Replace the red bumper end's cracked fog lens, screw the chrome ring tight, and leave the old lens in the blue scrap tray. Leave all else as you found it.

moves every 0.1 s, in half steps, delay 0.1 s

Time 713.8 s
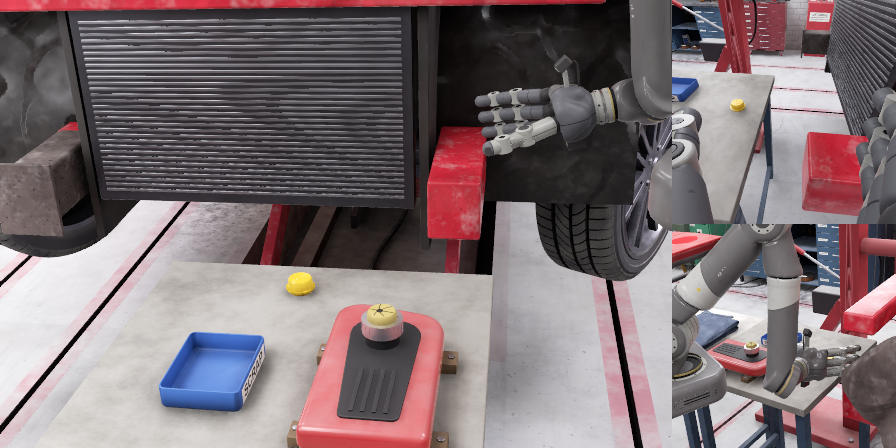C526 R561633618403521510511503599152t500408676i530590678m500590678r470590678e621520607

hold
Ri500503499r500503499
Ri500513494r500513494
Ri500520490r500520490
Ri500528483r500528483
Ri500522485r500522485
Ri500512490r500512490
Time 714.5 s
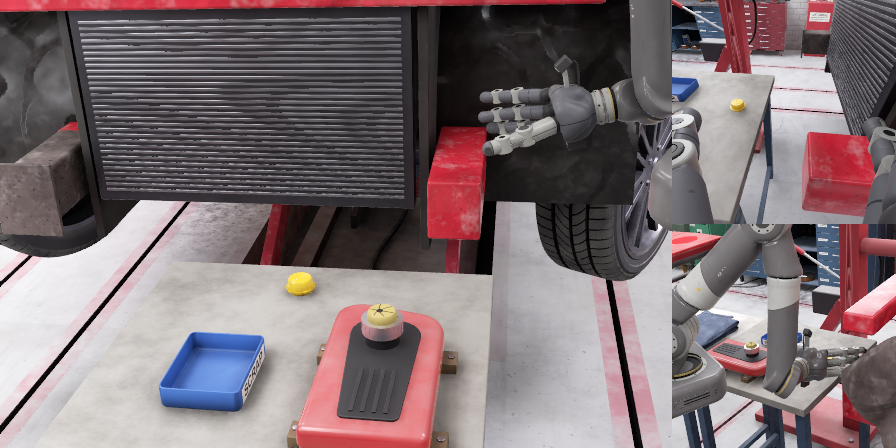C526 R561633618403521510511503599152t500407676i530615665m500590678r470615665e621520607

Ri500506494r500506494
Ri500504496r500504496
Ri500503497r500503497
Ri500503497r500503497
R497498497500498500500
R492498490500494500500i500506494r500506494
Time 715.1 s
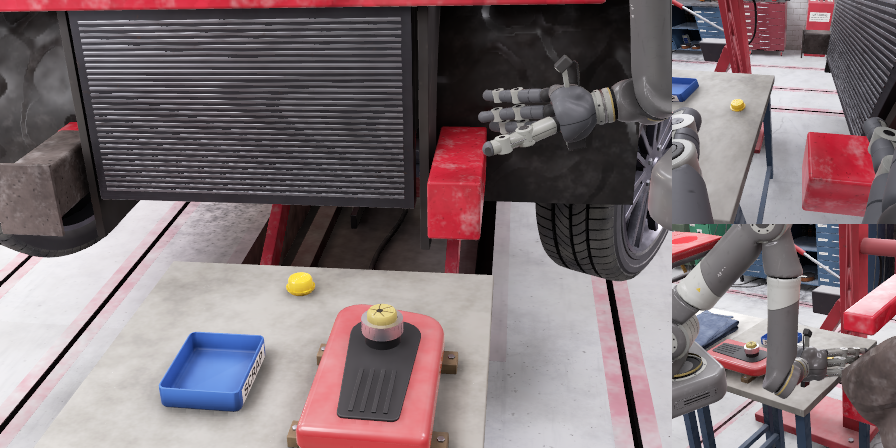C526 R561633617403521510511503599152t500407676i530618663m500590678r470618663e621520607

R488496484502490500500
R485494479502486500500
R482492473502484498500e482490483
R478492466502480498500e477488480
R475492458503476497500e479488478
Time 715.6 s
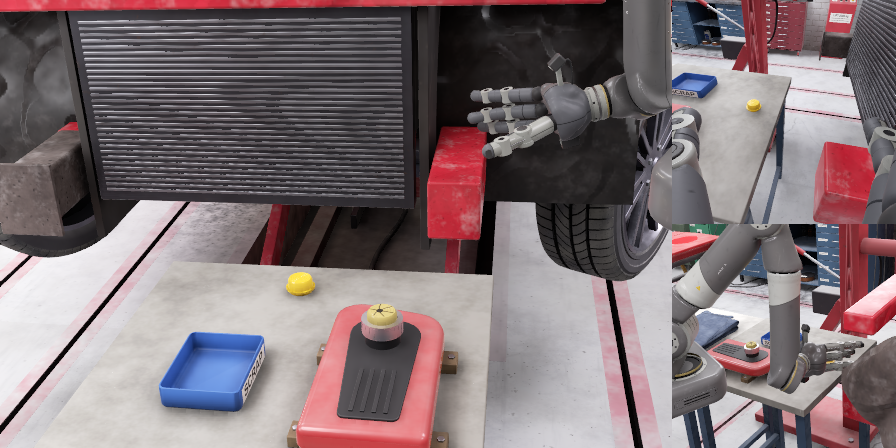C526 R557632611403522498499502600152t500407676i530619662m500590678r470619662e618518605

R473490453505472497500e480486474
R475490448505470497500e480486472
R475490442505468495500e479484470
R479490439505464495500e478482466
R482492436509462494500e478482462
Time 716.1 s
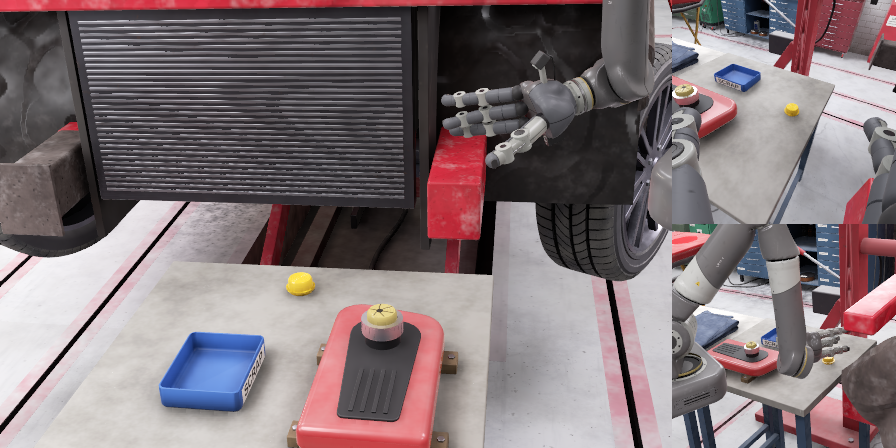C526 R550629596408527472471498596152t500407676i530619662m500590678r470619662e612514597

R486492434510460492500e479480458
R489492431510458492500e480480455
R496494431512456491500e482480455
R501496436514456489500e486480452
R503496440516456488500e487480450
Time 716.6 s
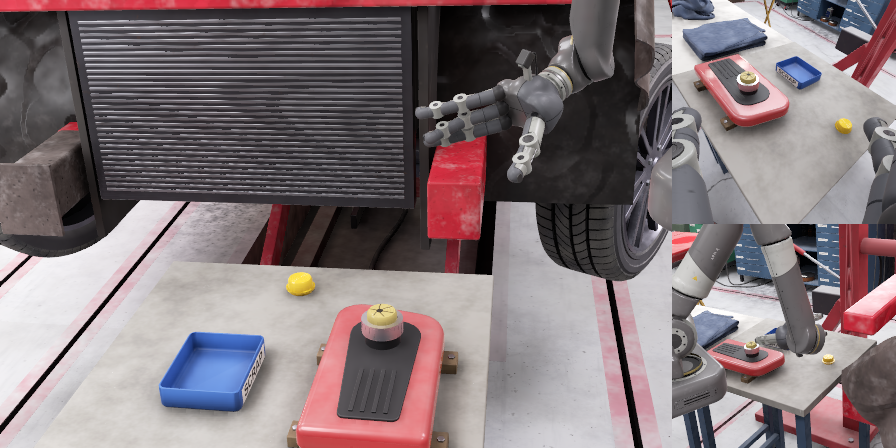C526 R548627577427538443436492576152t500407676i530619662m500590678r470619662e607509585

R506498443520454490500e491480447
R510498451522454489500e495480448
R513498456522456489500e499480449
R513496465525458491500e503480448
R513496473527458492500e507482447
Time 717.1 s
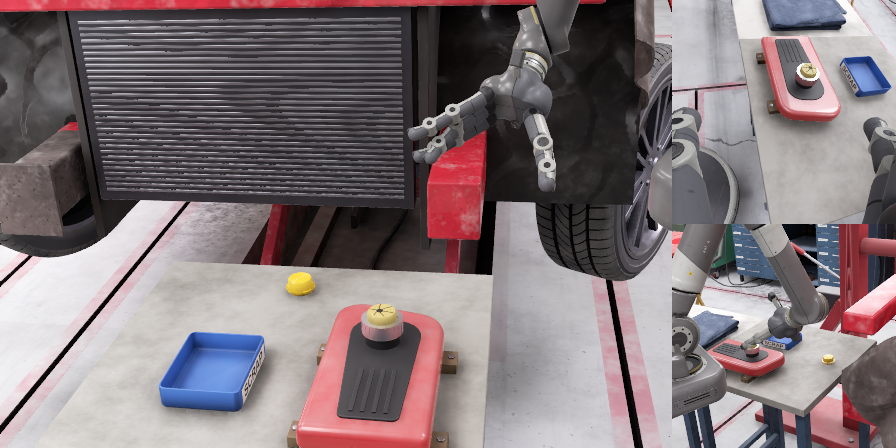C526 R552627563461557428409489540152t500407676i530619662m500590678r470619662e605503571

R510496479529458494500e512482450
R505492487530460496500e515484454
R503488493532462495500e519484455
R500488498532464497500e522484459
R495484503533466501500e523486462
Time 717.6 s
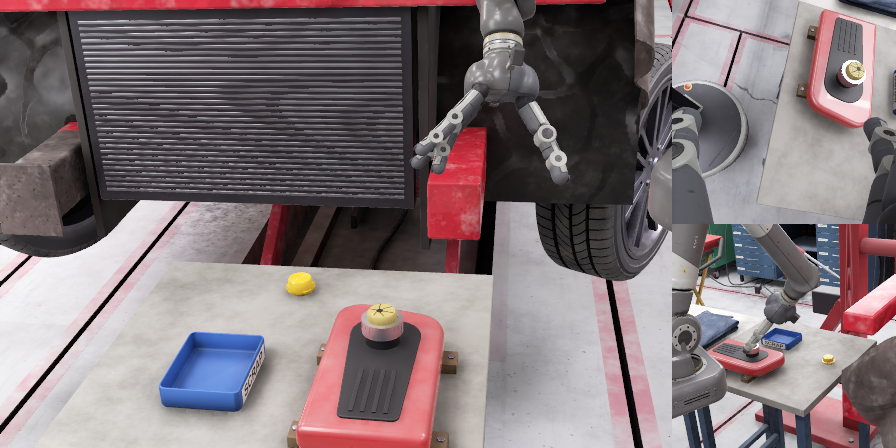C526 R554626559490578439401488500152t500407676i530619662m500590678r470619662e609499558

R487480507531468503500e525488464
R483478508531470503500e526490470
R479474509530470506500e527490474
R475472509528472508500e528490476
R471470508528476508500
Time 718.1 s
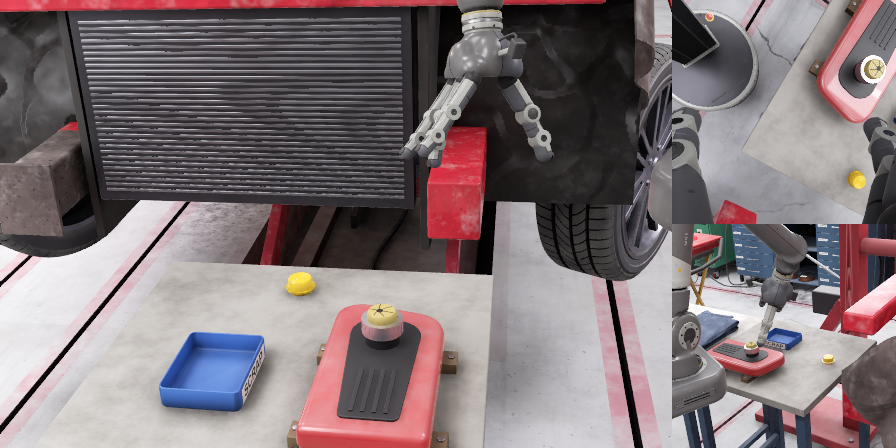C526 R550620562502593463406489467152t500407676i530619662m500590678r470619662e615495549

R469468507526478509500
R469466507525480511500
R470464504523482511500
R470466502519484512500
R469466500517484511500
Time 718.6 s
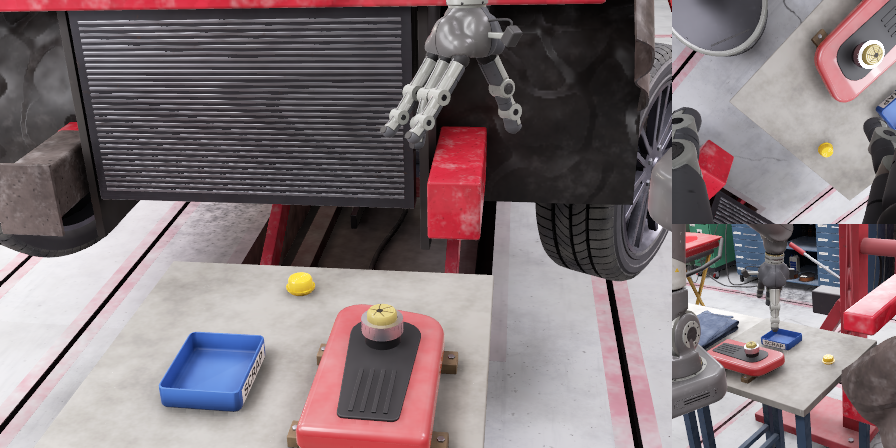C526 R541611564497599486416490447152t500407676i530619662m500590678r470619662e623493545

R471470500516486509500
R475472499514488509500
R479474498510490510500
R484478499510492508500
R487484499507494505500
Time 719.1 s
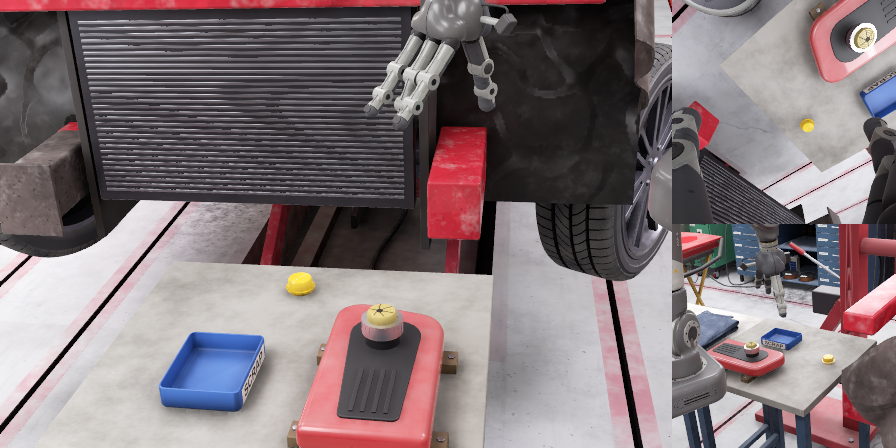C526 R534603564489599498424491436152t500407676i530619662m500590678r470619662e628492544

R489488498505496503500
R494492499503498503500
hold
R500500500
hold
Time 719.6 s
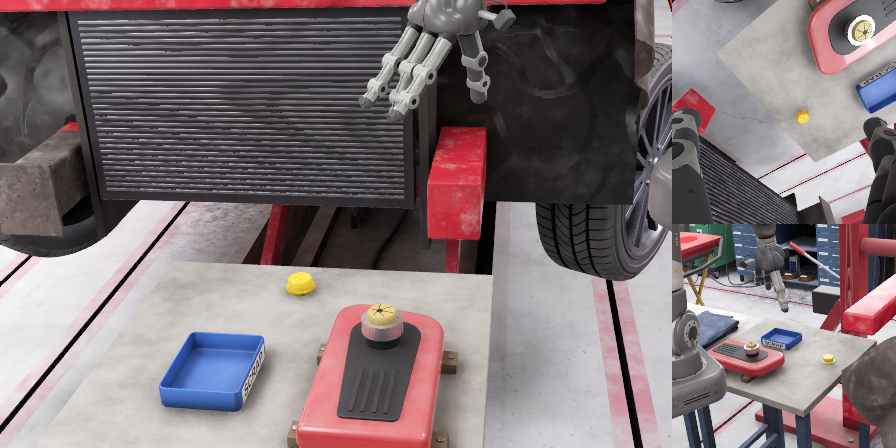C526 R532601564486599501426491434152t500407676i530619662m500590678r470619662e630492543

hold
R497498495498508500500t500502500m500499500
R493496487498520498500t500510500m500490500
R486494474495538497500t500512500m500488500
R479492461493556497500t500511499m500489499
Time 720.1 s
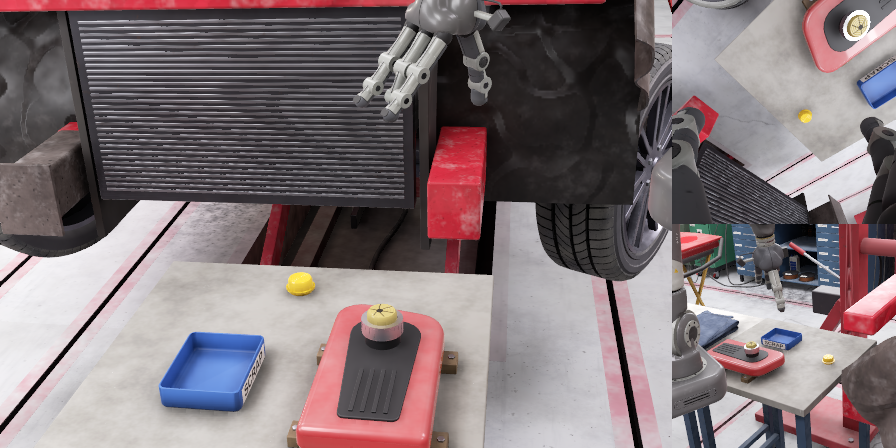C526 R531600562487599501419490443147t500413677i530619662m500584679r470619662e629492543

R475490450491568498500t500509499m500490499
R472488445491576496500t500507500m500489500
R470488445491580496500t500507500m500488500
R470486445491582498500t500507500m500488500
R471486443493580497500t500507500m500488500
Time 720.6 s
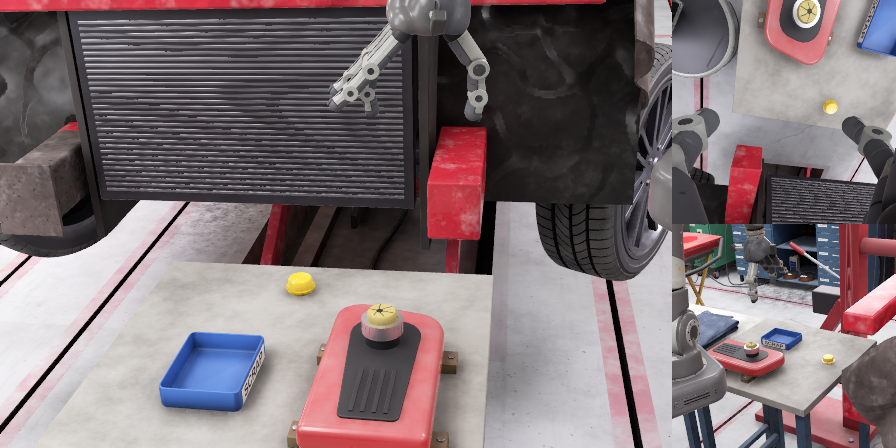C526 R524597548492600501401492509116t500426676i530619662m500566678r470619662e622493541

R472486445493580495500t500507500m500488500
R470490447493580495500t500508499m500488500
R471490449495580497500t500509500m500488500
R475492452495580497500t500509500m500495500
R479494458496580499500t500509500m500495500
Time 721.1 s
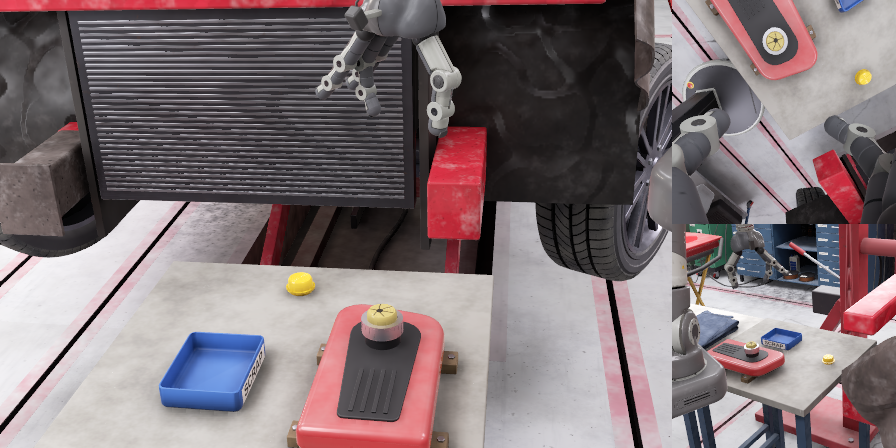C526 R516594533496600501436497577088t500437676i530619662m500549678r470619662e614495537

R480498463498582498500t500510500
R483500469498582498500t500510500
R486504472498580498500t500509500m500499500e482510475
R489506476498580498500t500503500i500505496m500491499r500505496
R490508480500580498500t500502500i500506495m500499500r500506495
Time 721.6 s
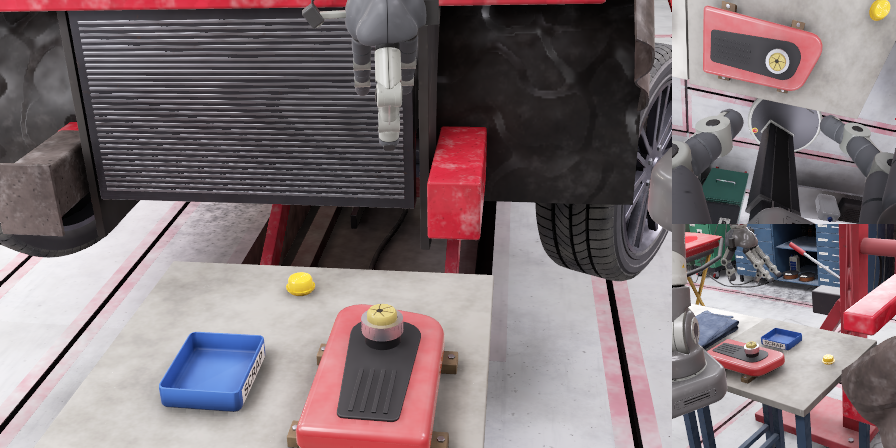C526 R511594523499600500509500600073t500449676i530619662m500546678r470619662e607498531

R493510485500580498500t500504500i500505496m500495500r500505496
R494512491500580500500t500503500i500503497m500504501r500503497
R496514493500580500500
R499516496500582500500i500501499m500504500r500501499
R500518498500582500500
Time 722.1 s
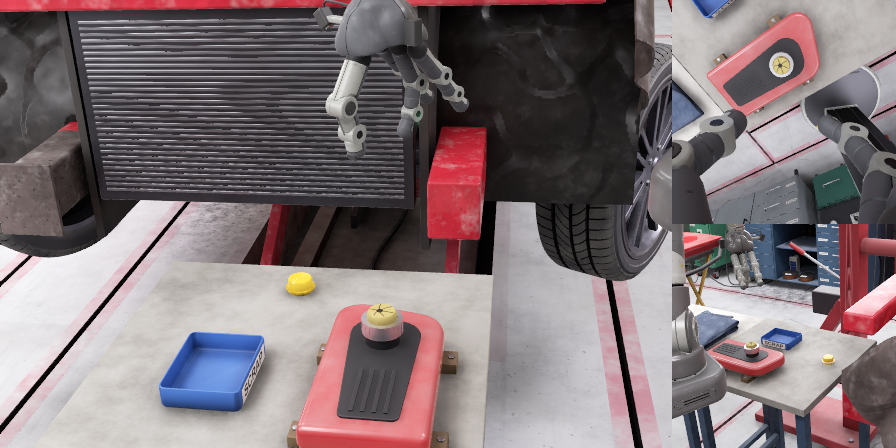C526 R509597520500600500577500564069t500452676i530624658m500544678r470624658e604500526

R500518500500580502500
R500518500500580502500
R500518500500580500500
R500518502500576500500
R500514502500558500500e498506474
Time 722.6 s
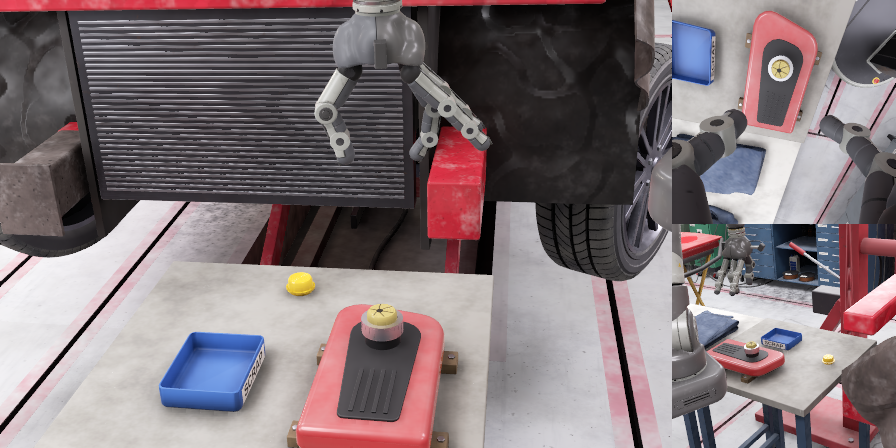C526 R509602520500600500600500492070t500452676i530625657m500546678r470625657e603501522

R502510500500538500500e499512455
R502508498500528500500e499518439
R500508500500526500500e499524429
R500506500500526500500e499528429
R500504500500526500500e497530437
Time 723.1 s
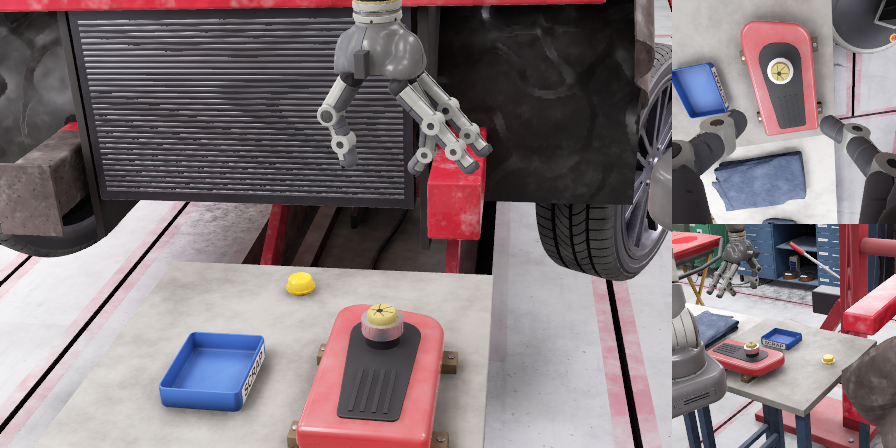C526 R509605520500600500590500457070t500452676i530625657m500546678r470625657e602505509

R500504502502522500500e497526447
hold
R500500500500502500500
R500500502
hold
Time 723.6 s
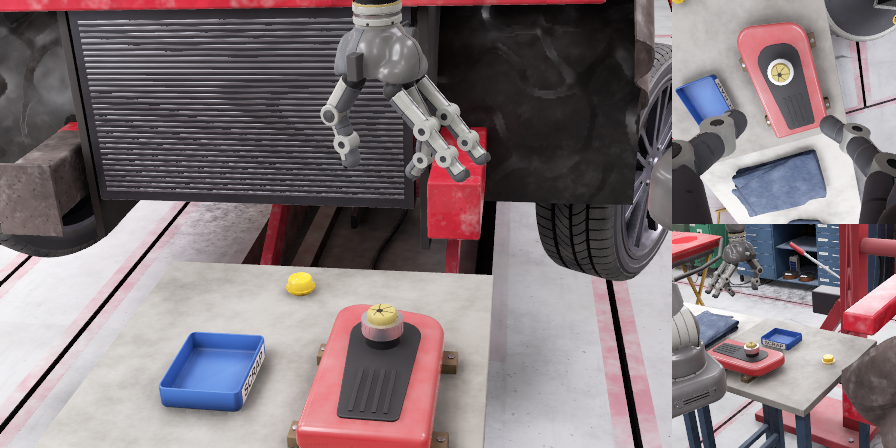C526 R509606520500600500584500446070t500452676i530625657m500546678r470625657e602510499

hold
R500506500e501510496
R500518502e501522496
R500530500e500530500
R500538500e500536500
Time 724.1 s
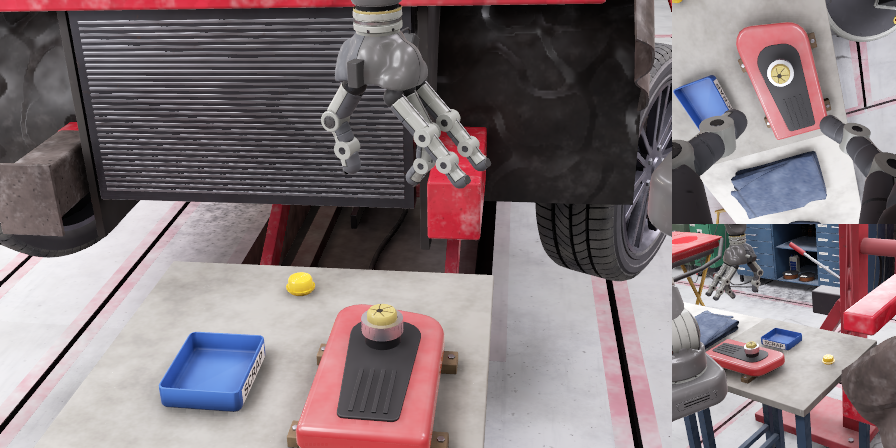C526 R509609520500600500584500446070t500452676i530625657m500546678r470625657e602513498

R500546502e500542498
R500550500e498544498
R500544500e500542500
R500542500e500542500
R502542500e500542500
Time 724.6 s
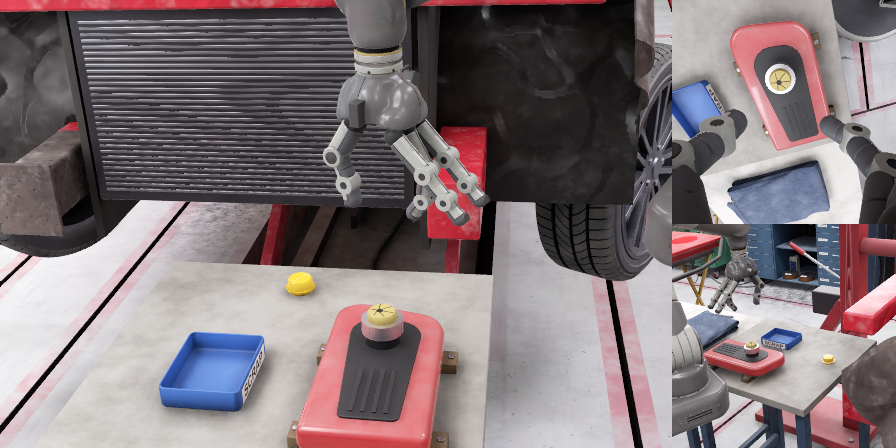C526 R509621520500600500584500446070t500452676i530625657m500546678r470625657e601524498

R500542500e500540500
R500538500e500538500
R500534500e502538500
R500536500e502540500
R500538500e500540500
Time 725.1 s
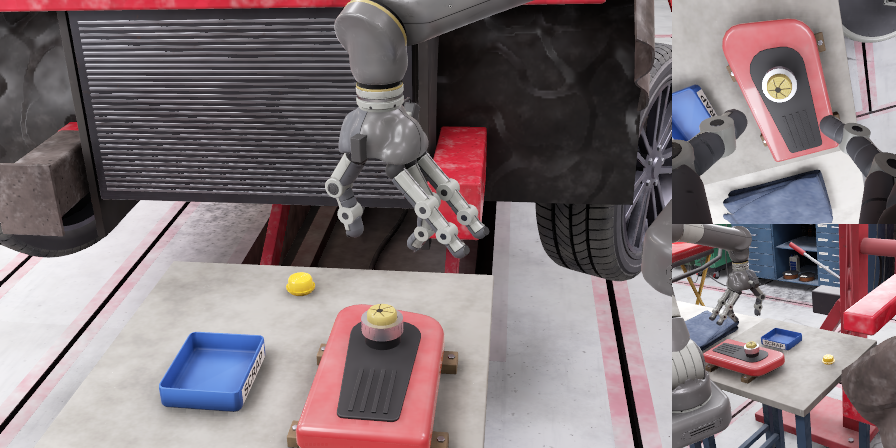C526 R509632520500600500584500446070t500452676i530625657m500546678r470625657e601535498

R500538502e500538500
R500536502e500538502
R500540500e500540500
R500542500e500540500
R500540500e502540500
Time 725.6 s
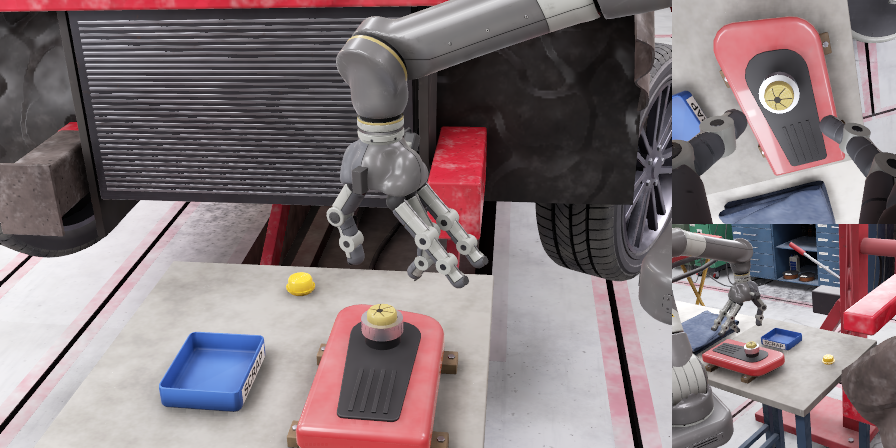C526 R509644520500600500584500446070t500452676i530625657m500546678r470625657e601546498

R500534500e502540502
R502526500e505536503
R502516500e505522503
hold
R500500502
